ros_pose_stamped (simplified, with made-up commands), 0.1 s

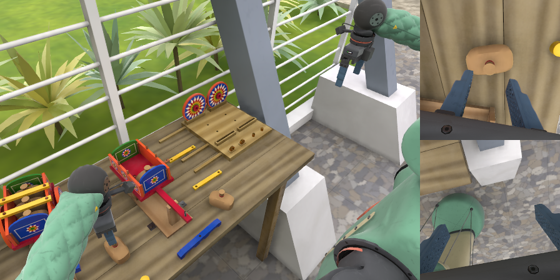R 450 -438 302, 0 0 -100, 0 -100 0, 110. L 613 430 91, 0 0 -100, -96 29 0, 44. Base. Camera 102 526 833, 55 -50 -67, -68 -73 0
right_pose: {position: {x: 0.4495, y: -0.4377, z: 0.3023}, orientation: {x: 1.000, y: 0.000, z: -0.001, w: 0.000}}
right_gripper: {position: 0.1100}
left_pose: {position: {x: 0.6130, y: 0.4296, z: 0.0913}, orientation: {x: 0.598, y: -0.802, z: 0.000, w: 0.001}}
left_gripper: {position: 0.0437}
base: {forward: 0.0000, left: 0.0000, turn_left: 0.000}

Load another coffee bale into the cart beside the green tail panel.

right_pose: {position: {x: 0.4500, y: -0.4385, z: 0.3018}, orientation: {x: 1.000, y: 0.000, z: -0.001, w: 0.000}}
left_pose: {position: {x: 0.6129, y: 0.4297, z: 0.0888}, orientation: {x: 0.598, y: -0.802, z: -0.002, w: -0.001}}
